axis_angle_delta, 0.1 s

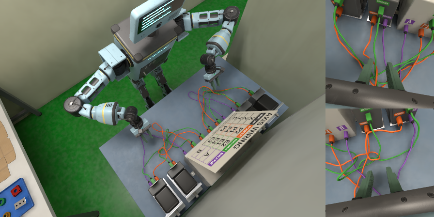R 469 -371 134, 57 0 -82, 0 -100 0, 31. L 491 211 134, 57 0 -82, 0 -100 0, 31. Base. Camera 808 -450 1198, -37 23 -90, 65 76 -7

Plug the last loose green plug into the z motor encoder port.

done
